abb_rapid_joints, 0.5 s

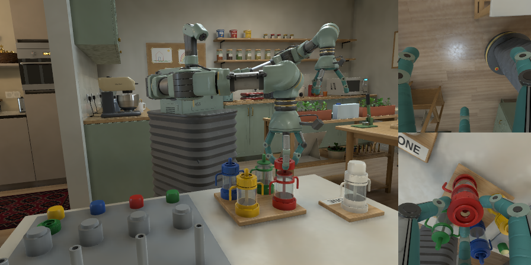R joints 90 24 -88 62 -127 111 -62, 631 -193 151, 0 0 -100, -46 -89 0, 49, tips 0 -31 146, 29 17 146, -28 17 146. L joints 118 47 -101 81 -119 129 -103, 526 340 336, 0 0 -100, 0 -100 0, 142, tips 0 82 147, 71 -41 147, -71 -41 147. Torso joints 318. Base. Camera 1006 -870 373, -72 67 -17, 68 73 -4
T_ROB_R: MoveAbsJ [90.1,24.1,-88.4,61.5,-127.1,111.1,-61.5], vmax, fine, tool0;
T_ROB_R: g_MoveTo 49.0;
T_ROB_R: Set_thumb [0.0,-31.5,145.7];
T_ROB_R: Set_index [28.8,16.5,145.6];
T_ROB_R: Set_middle [-28.4,16.6,145.8];
T_ROB_L: MoveAbsJ [118.3,47.2,-101.0,80.8,-118.9,128.7,-102.5], vmax, fine, tool0;
T_ROB_L: g_MoveTo 142.1;
T_ROB_L: Set_thumb [0.0,82.0,146.6];
T_ROB_L: Set_index [71.1,-41.0,146.5];
T_ROB_L: Set_middle [-71.1,-41.0,146.5];
Set_torso [318.0];
Set_base [0.0,0.0,0.0];

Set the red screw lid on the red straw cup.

T_ROB_R: MoveAbsJ [88.8,24.1,-88.2,61.4,-127.3,109.7,-60.9], vmax, fine, tool0;
T_ROB_R: g_MoveTo 34.2;
T_ROB_R: Set_thumb [0.0,-12.7,138.7];
T_ROB_R: Set_index [3.2,2.7,133.8];
T_ROB_R: Set_middle [-2.9,1.8,133.9];
